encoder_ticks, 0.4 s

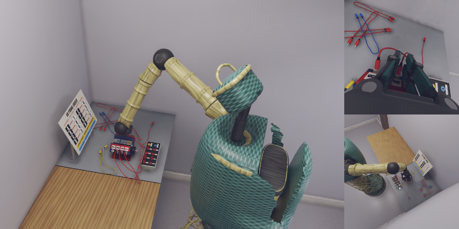R joints 112 24 21 103 74 69 158, 731 -392 131, 15 -70 -70, -98 -21 0, 16. Torso joints 811. Base. Camera 56 934 1534, 21 -73 -65, -94 -34 8
3318,2319,2292,3221,2886,2833,3844,16,811,0,0,2048

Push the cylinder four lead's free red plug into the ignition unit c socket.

3323,2319,2293,3226,2889,2836,3845,24,811,0,0,2048
